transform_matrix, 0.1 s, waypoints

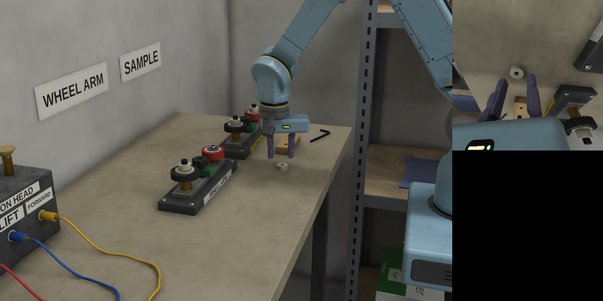R 485 18 891, 1 0 -100, 94 35 1, 34. Camera 190 1119 1337, 33 -87 -36, -94 -34 -3
matrix: -0.349 0.937 0.009 0.485 0.937 0.349 -0.002 0.018 -0.005 0.008 -1.000 0.891; gripper: 0.034

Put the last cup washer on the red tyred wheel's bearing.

matrix: -0.349 0.937 0.007 0.481 0.937 0.349 -0.002 0.017 -0.005 0.005 -1.000 0.887
